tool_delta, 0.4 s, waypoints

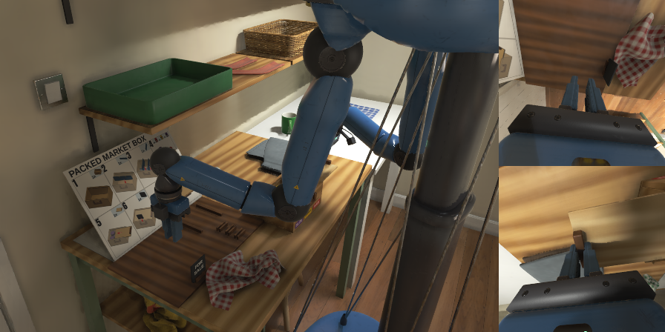R 284 710 1348, -17 98 12, -56 0 -83, 13. L -205 683 851, 0 100 0, 85 0 -52, 18. Base. Camera 815, 0 48 88, 100 0 0

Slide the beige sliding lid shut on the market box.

R500571499500500500487 L500500500500500500510 B500500500
